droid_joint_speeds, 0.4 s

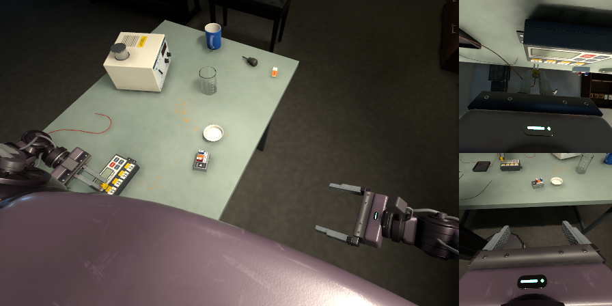R joints 57 80 -99 116 -19 25 -147, 359 -148 974, 12 83 -54, 99 -9 8, 110. L joints 26 71 -111 41 52 92 58, 212 508 872, -7 -85 -52, 100 -8 0, 15. Torso joints 850. Base. Camera 115 26 1544, 46 18 -87, 37 -93 0

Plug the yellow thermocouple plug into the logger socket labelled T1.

[0.00, 0.00, 0.00, 0.00, 0.00, 0.00, 0.00, 0.00, -0.02, -0.02, 0.03, -0.03, -0.04, 0.01, -0.04, 1.00, 0.000, 0.000, 0.000, 0.000]
